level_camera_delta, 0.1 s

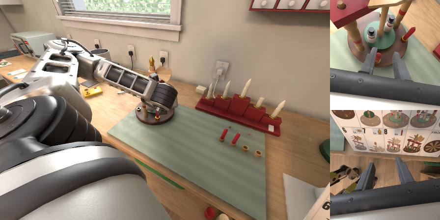R 467 233 -120, 12 87 49, 97 0 -24, 44. L -23 346 433, -10 71 70, 99 0 14, 34. Base. Head 49 41. Camera 1328, 0 65 76, 100 0 0

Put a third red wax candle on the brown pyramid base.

R500500500 L521497493500519500500 B500500500 E499500
